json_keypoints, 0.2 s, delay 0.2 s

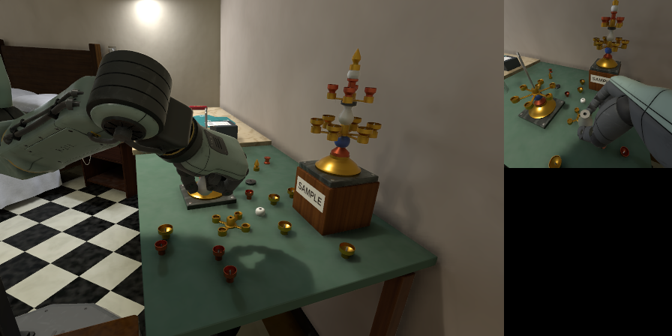R 455 -14 141, -21 52 -83, 93 38 0, 14, tips 19 33 148, 20 78 150, 8 54 76, -13 51 67. Base. Camera 493 -496 366, 9 93 -37, 100 -8 5
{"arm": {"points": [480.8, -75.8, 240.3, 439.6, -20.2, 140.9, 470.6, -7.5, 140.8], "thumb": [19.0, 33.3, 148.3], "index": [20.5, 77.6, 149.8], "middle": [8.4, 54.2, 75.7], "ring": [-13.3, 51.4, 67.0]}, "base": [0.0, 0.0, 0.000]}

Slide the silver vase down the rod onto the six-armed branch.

{"arm": {"points": [478.7, 4.3, 293.3, 442.1, 63.1, 194.7, 460.9, 71.1, 194.7], "thumb": [21.7, 54.7, 141.8], "index": [23.9, 56.5, 142.9], "middle": [8.3, 53.4, 76.4], "ring": [-13.3, 50.6, 67.6]}}
